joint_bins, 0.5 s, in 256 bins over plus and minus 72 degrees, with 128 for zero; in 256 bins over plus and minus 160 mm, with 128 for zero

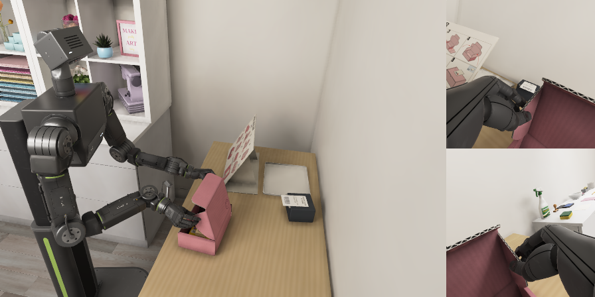R joints -4 10 -34 106 -64 -67 141, 497 -148 166, 88 14 -45, 23 -96 16, 1, tips 16 36 103, 19 51 107, 4 47 106, -10 39 101, -23 41 92. L joints 6 12 -29 95 -28 -27 108, 570 56 167, 58 -67 -45, -80 -58 -17, 0, tips 16 -37 104, 19 -52 107, 3 -48 107, -10 -41 101, -23 -41 92. Torso joints 862. Base. Camera 542 -1030 979, 5 87 -50, 100 -4 3

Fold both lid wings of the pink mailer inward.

123 129 127 124 126 130 133 0 127 127 129 128 128 128 128 127 127 128 128 128 128 128 128 123 130 129 125 127 133 128 0 128 128 128 128 128 128 128 128 128 128 128 128 128 128 128 128 128 128 128
